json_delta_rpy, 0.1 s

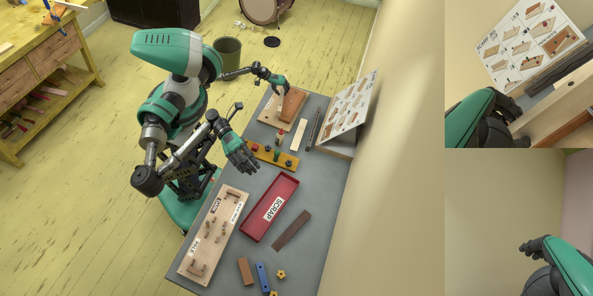R 479 -297 481, 81 -14 -57, 32 -71 63, 96, tips 15 -12 123, 21 106 124, 4 106 125, -13 107 122, -28 104 102. L 390 465 107, 35 10 -93, -92 -16 -36, 19, tips 15 -29 124, 21 -64 125, 4 -64 125, -12 -65 122, -28 -62 109. Base. Camera 627 -888 1375, -25 54 -81, 91 42 0

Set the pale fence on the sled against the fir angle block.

{"left": {"position": {"x": 0.0, "y": 0.3, "z": -2.3}, "grip": 0.05}}
